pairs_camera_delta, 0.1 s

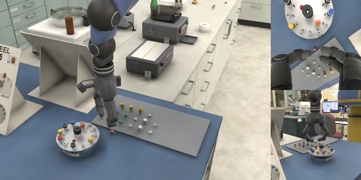R -92 95 935, 1 84 55, -35 -51 79, 24, tips 0 -24 159, 15 22 161, -15 22 161. Base. Camera 659, 0 -84 -55

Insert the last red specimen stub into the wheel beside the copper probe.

position x=+0 y=+18 z=+12 rotation rx=+0.0 ry=-0.2 rz=+0.2 grip=-1 thumb thumb_x=+0 thumb_y=+0 thumb_z=+0 index index_x=+0 index_y=+0 index_z=-1 middle middle_x=+0 middle_y=+0 middle_z=-1 | base forward=+0 left=+0 turn_left=+0.0
